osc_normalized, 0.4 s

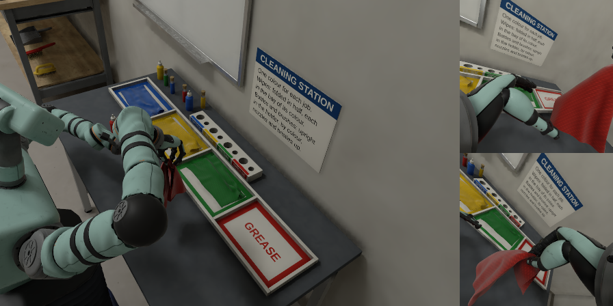R 445 -122 337, 0 1 -100, 100 -3 0, 2, tips 12 31 104, 17 43 106, 3 49 105. L 448 28 192, 0 -95 -31, -100 1 0, 81, tips 12 10 103, 18 -89 104, 3 -89 105. Base. Camera 104 -780 1066, 47 56 -68, 80 -59 7

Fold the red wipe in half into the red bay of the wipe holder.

[0.009, 0.005, 0.000, -0.010, -0.006, -0.223, 1.00, 0.000, 0.000, 0.000, 0.000, 0.000, 0.000, 0.000, 0.000, 0.000, 0.000, 0.000, 0.000, 0.000, 0.000, 0.000, -1.00, 0.000, 0.000, 0.000, 0.000, 0.000, 0.000, 0.000, 0.000, 0.000, 0.000, 0.000, 0.000]
